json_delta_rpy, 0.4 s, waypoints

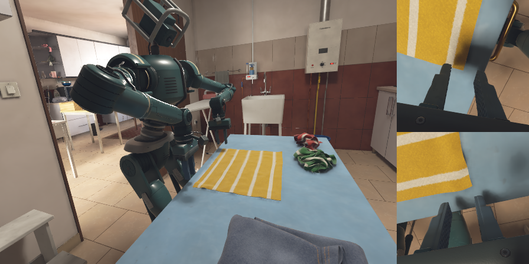R 263 -210 846, 7 1 -100, 1 -100 0, 31. L 264 174 845, 9 1 -100, -99 -7 -9, 31. Base. Camera 579 -784 1172, -41 88 -25, 91 41 -8

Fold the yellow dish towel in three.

{"right": {"position": {"x": 0.4, "y": 0.1, "z": 9.8}, "rotation": {"roll": 0.0, "pitch": 0.1, "yaw": 0.0}}, "left": {"position": {"x": 0.1, "y": 0.4, "z": 9.4}, "rotation": {"roll": 0.0, "pitch": 1.1, "yaw": 1.1}}}
